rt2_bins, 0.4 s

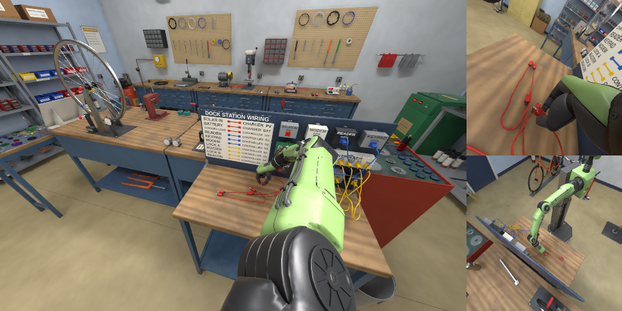R 262 -686 81, -5 3 -100, 99 16 -5, 2, tips 17 35 124, 16 59 125, 7 45 62, -10 43 55. Base. Head -60 36. Camera 94 -76 702, 41 -70 -58, -86 -50 0

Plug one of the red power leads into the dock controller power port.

0 142 121 122 104 137 130 255 128 133 125 129 123 125 128 128 129 128 128 128 128 128 128 128 128
